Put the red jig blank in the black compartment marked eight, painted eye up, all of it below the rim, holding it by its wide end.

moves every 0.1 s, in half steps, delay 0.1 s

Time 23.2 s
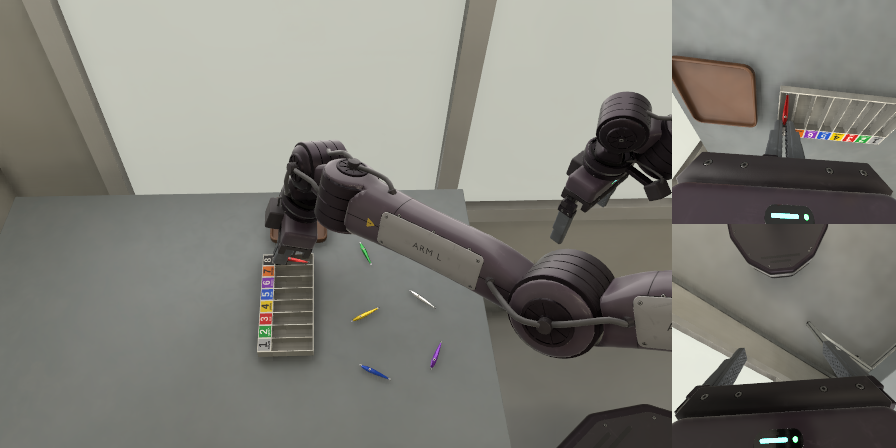C552 R599705412500600500423500436110e682674384 L474704394467594499504500400004e558641334

hold
hold
L506496499
hold
L506496497
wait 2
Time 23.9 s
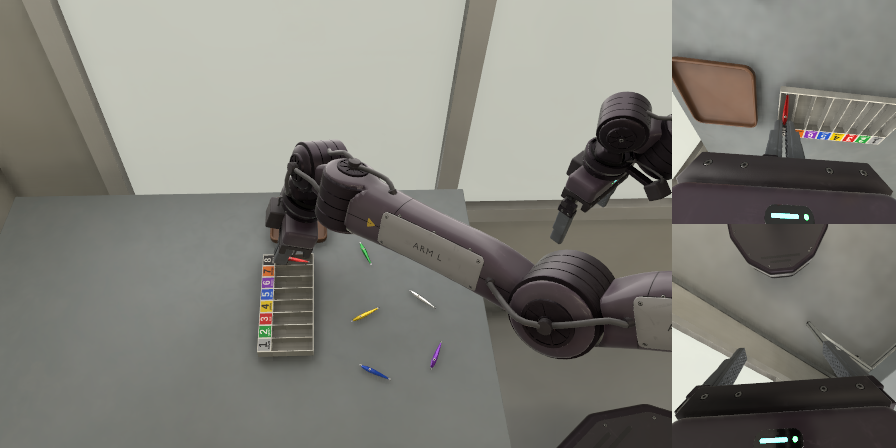C552 R599705412500600500423500436110e682674384 L474704394467594499504500400004e558641333

hold
L504496499500500500513
hold
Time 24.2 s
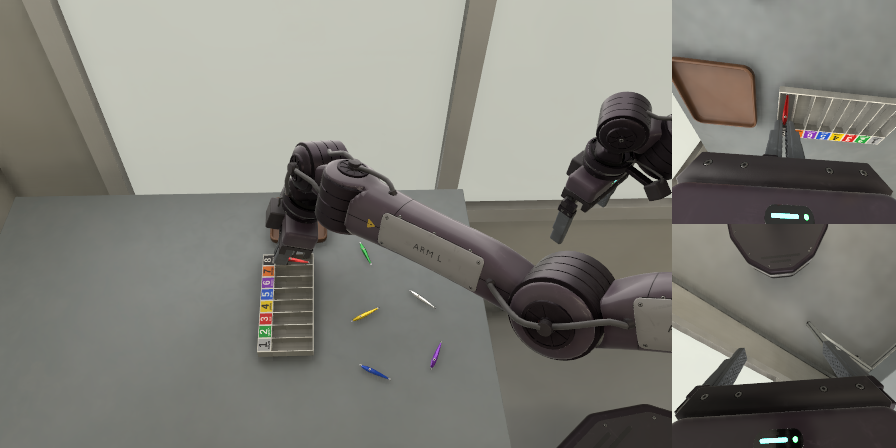C552 R599705412500600500423500436110e682674384 L474704394467595499504500400004e558641333

hold
hold
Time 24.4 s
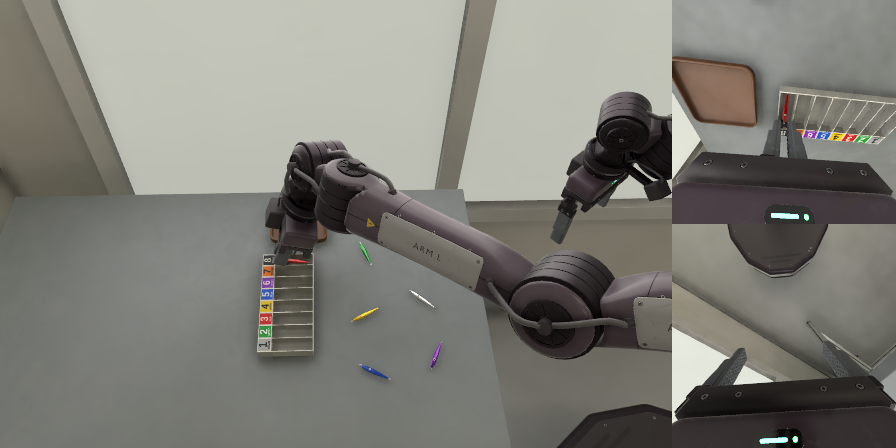C552 R599705412500600500423500436110e682674384 L474703394467595499504500400017e558641333

hold
hold
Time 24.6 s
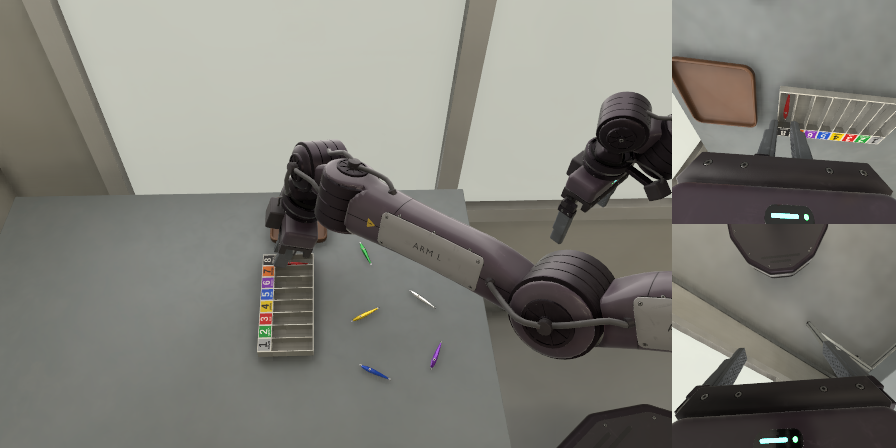C552 R599705412500600500423500436110e682674384 L474703394467595499504500400017e558641333

L506488499500500500504e493486505
L504468499
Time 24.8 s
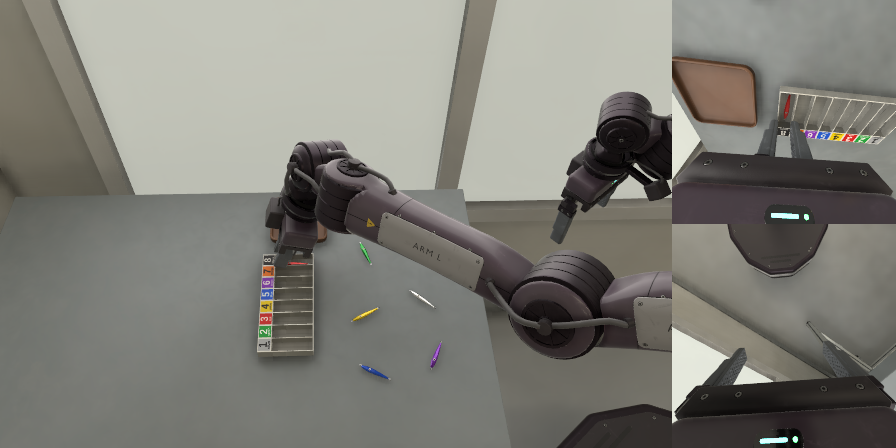C552 R599705412500600500423500436110e682674384 L474703394468595499504500400021e558641333

L504444497500500500509
L504426497
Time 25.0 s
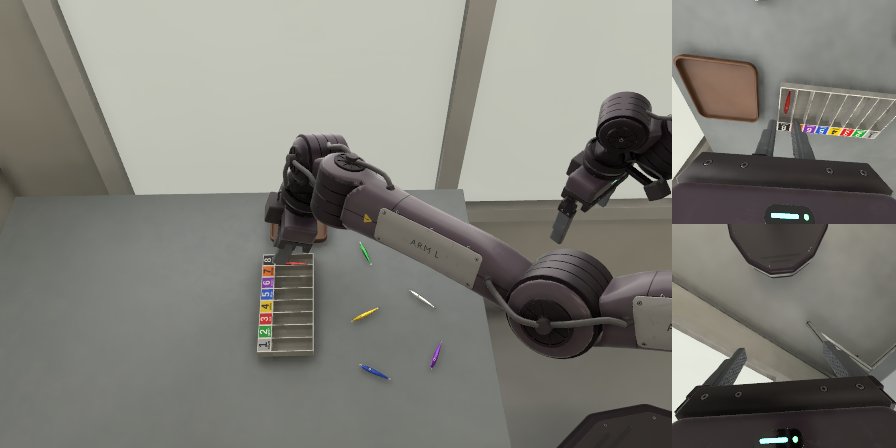C552 R599705413500600500423500436110e682674384 L474699394467595499504500400028e557640333

L504418497500500500507
L504422499
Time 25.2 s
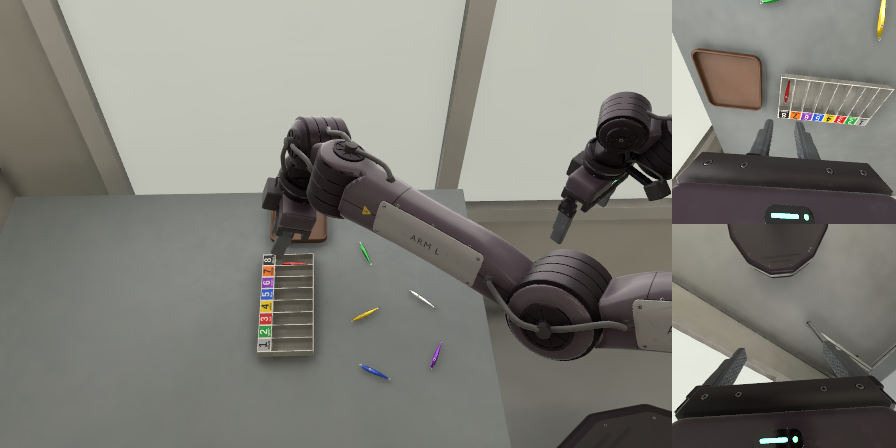C552 R599705412500600500423500436110e682674384 L474688393467595499504500400037e556640333

L504438501498500500503
L504458499
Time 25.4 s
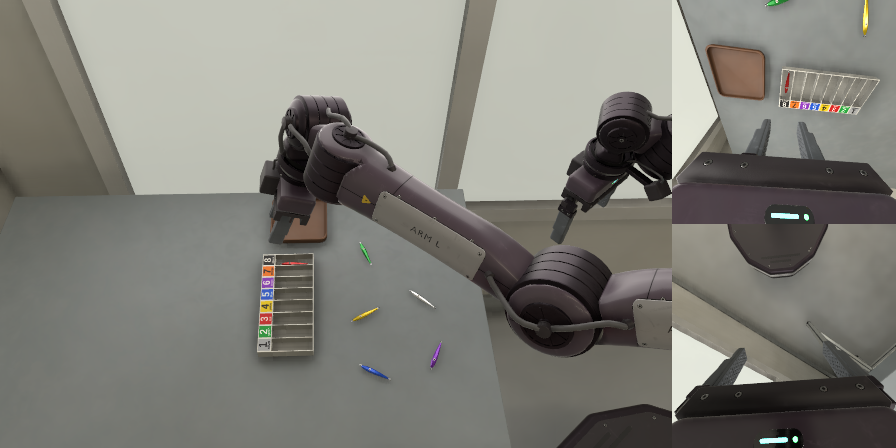C552 R599705412500600500423500436110e682674384 L474683394467595499504500400041e556639333

L504476499
L504488499
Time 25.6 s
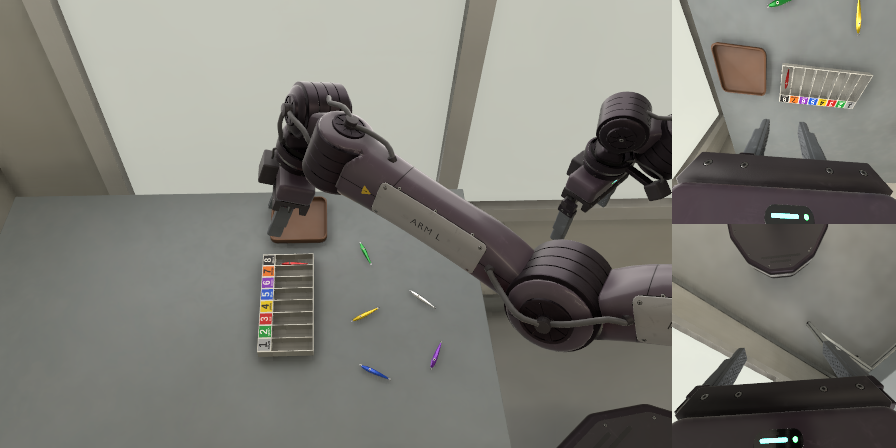C552 R599705413500600500423500436110e682674384 L474679394467594498504499400040e556638334

hold
hold
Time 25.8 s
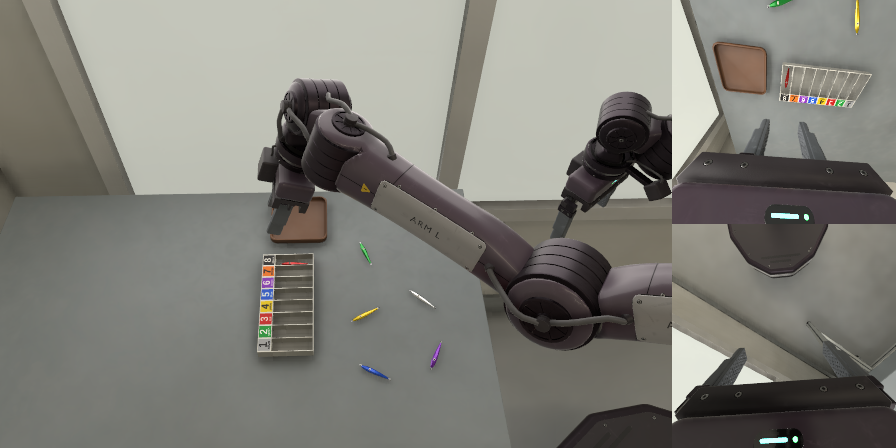C552 R599705412500600500423500436110e682674384 L474678394467595498504499400040e556638334

hold
hold
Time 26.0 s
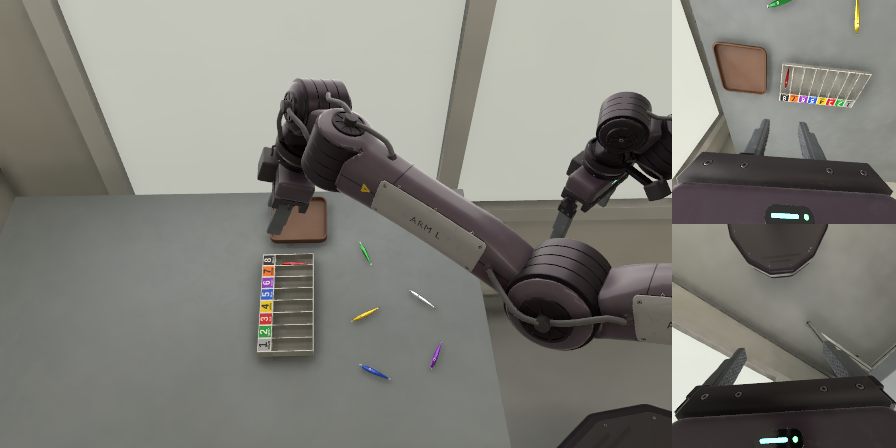C552 R599705412500600500423500436110e682674384 L474678394467595498504499400040e556638334

hold
hold
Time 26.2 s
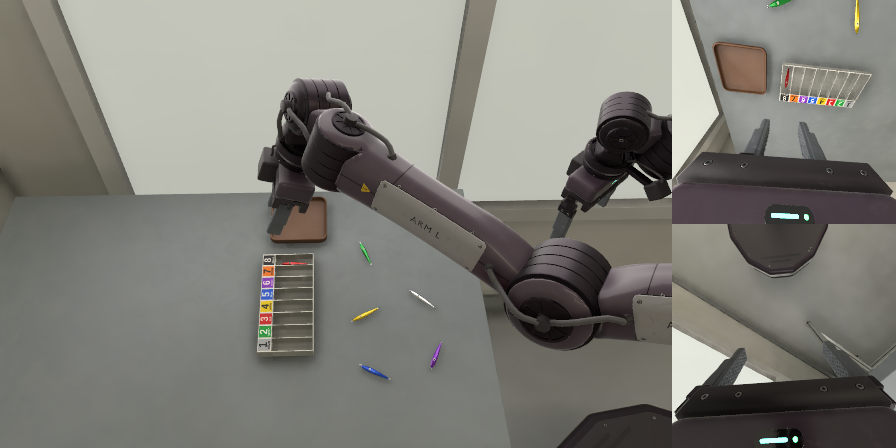C552 R599705412500600500423500436110e682674384 L474678394467595498504499400040e556638334

hold
hold
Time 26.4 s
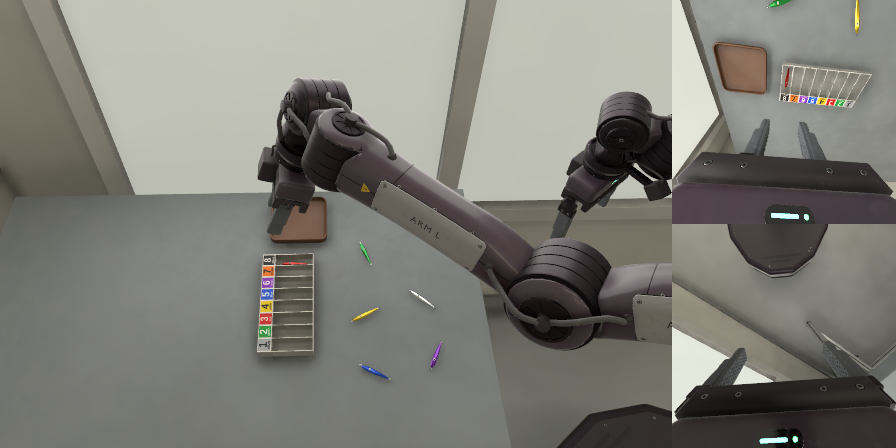C552 R599705412500600500423500436110e682674384 L474678394467595498504499400040e556638334

done
